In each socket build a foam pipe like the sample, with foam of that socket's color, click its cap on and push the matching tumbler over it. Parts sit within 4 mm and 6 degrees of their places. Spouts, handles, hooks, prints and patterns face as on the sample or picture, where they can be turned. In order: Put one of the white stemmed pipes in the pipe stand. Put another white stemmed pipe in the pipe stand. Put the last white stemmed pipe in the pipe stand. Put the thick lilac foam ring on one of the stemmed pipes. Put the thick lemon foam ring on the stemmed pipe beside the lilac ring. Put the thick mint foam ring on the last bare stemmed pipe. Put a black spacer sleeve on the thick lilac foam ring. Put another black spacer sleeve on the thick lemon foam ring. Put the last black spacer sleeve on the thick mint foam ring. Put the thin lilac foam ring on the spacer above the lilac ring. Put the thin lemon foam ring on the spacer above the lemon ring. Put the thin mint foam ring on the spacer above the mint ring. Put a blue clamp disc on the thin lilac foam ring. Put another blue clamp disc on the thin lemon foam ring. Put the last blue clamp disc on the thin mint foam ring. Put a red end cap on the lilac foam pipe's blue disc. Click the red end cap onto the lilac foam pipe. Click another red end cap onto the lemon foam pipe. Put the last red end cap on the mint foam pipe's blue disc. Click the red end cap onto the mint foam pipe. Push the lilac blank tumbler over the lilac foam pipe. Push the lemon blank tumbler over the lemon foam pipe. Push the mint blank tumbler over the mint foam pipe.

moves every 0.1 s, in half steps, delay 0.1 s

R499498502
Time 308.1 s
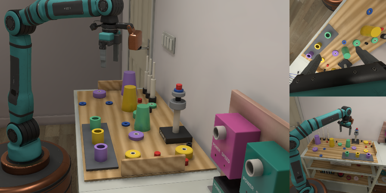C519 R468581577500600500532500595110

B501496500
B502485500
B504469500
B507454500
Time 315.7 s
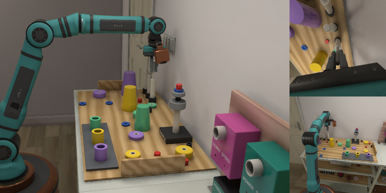C519 R516608659500600500598500520012

R495406491
R490386478
R480392443
R469412411
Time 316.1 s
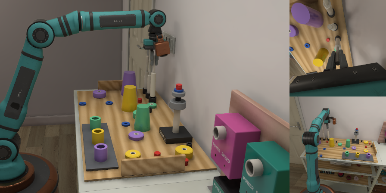C519 R516597658500600500598500520012

R460436382
R456452371
R455462365
R456470363
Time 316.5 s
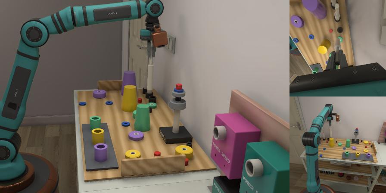C519 R511585642500600501598500520012

R456474363
R454478361
R454480361
R454482361
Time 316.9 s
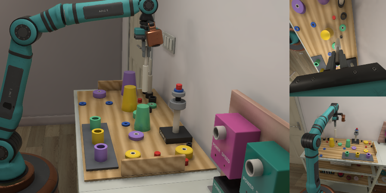C519 R504581620500600501598500520011

R454482361
R454484361
R456486361498502501500
R456486361498504501500
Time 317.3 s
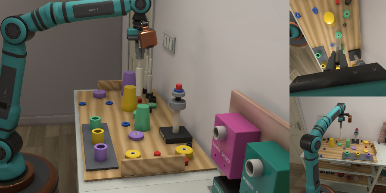C519 R497579598500600501598500520011

R456488361498508501500
R454488361500508500500
R454490361500510500500
R456492361500510500500
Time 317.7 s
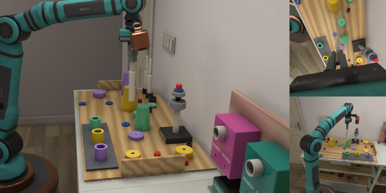C519 R490577575500600500599500517011

R456494361498510501500
R456496363498508501500
R456498363498508501500
R456500363498510501500
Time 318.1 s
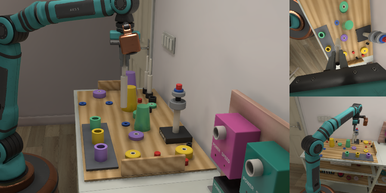C519 R483576553500600501599500512011

R456504363500510500500
R456508363500510500500
R454516363500510500500
R455524365498510501500
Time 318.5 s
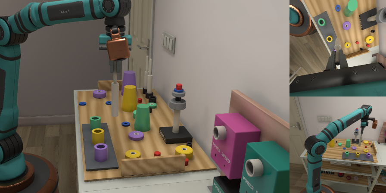C519 R476577531500600501600500507011

R459540372498508501500
R465552385498508501500
R473560418
R483558453498506501500
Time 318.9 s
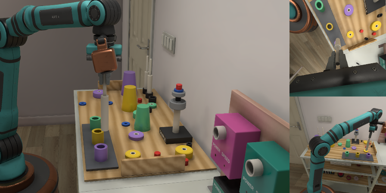C519 R470582512500600501600500502011

R491540482
hold
R499504502
hold
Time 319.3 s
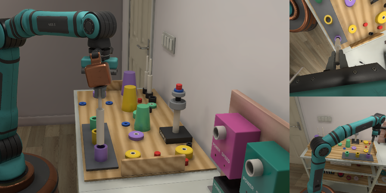C519 R468591503500600500600500499011

hold
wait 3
R500496506
hold
R500496506
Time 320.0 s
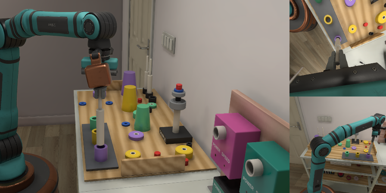C519 R468591503500600500600500499011

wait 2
R499502504
R501508504
R501514504
R499518502
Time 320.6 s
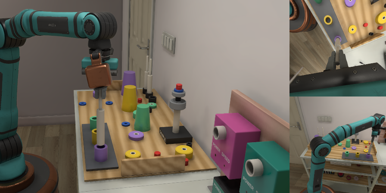C519 R468592504500600500600500499011

R499530502
R497542503
R499554502
R499556502
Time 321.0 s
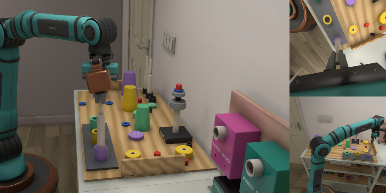C519 R468597504500600500600500499012

R499544502
R499526502
R499510502
hold
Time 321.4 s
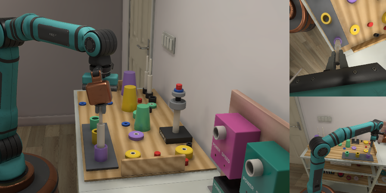C519 R468604504500600500600500499011

R499498502
hold
hold
R499498502500500500517
hold
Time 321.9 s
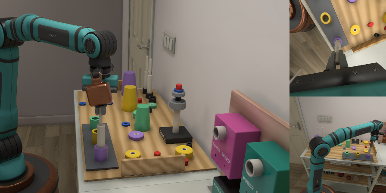C519 R468605504500600500600500499011

hold
hold
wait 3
R499470502
R500444506
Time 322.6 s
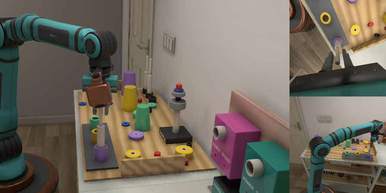C519 R468606504500600500600500499028

R505418526
R510414553
R520430590499498498500
R526454619
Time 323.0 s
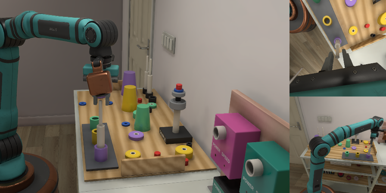C519 R469596506500600500600500499028

R532474639
R535486644
R536488646
R536492648
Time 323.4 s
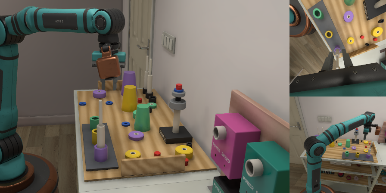C519 R474590526500600500600500500028

R534492648
R534490648
R534492646
R536494646
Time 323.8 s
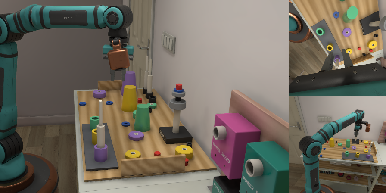C519 R480589550500600499600500500028

R536494646
R536494648
R534494648
R534494646
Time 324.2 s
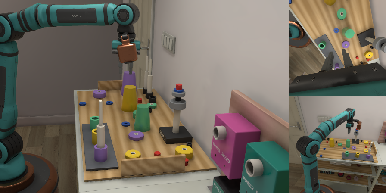C519 R486588573500600499600500500028

R534494646
R536494646
R536496646
R536496646
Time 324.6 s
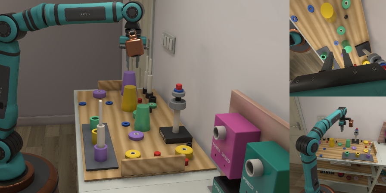C519 R491587597500600499600500500028

R536496646
R536496646
R535496644
R535498644
